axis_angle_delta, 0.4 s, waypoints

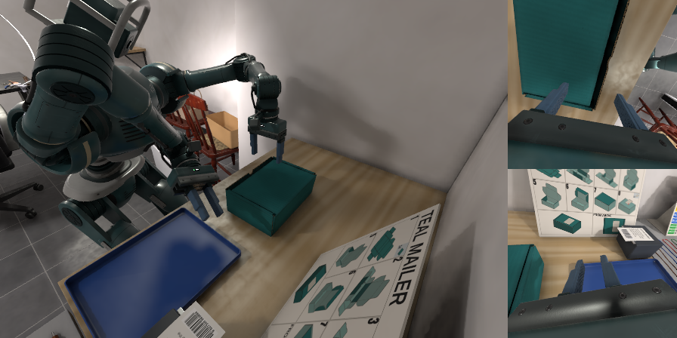R 430 -208 120, 71 -56 -43, -44 -83 35, 30. L 487 78 122, 4 -2 -100, -93 36 -4, 85. Base. Camera 632 -559 512, -23 79 -56, 96 29 1

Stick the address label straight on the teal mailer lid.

right position: 1.8 -6.8 -0.5; rotation: -0.61 0.72 -0.33 25.7
left position: 3.8 -0.9 2.0; rotation: 0.32 0.91 -0.27 1.3; gripper: 4.7
base: 0.0 0.0 0.0
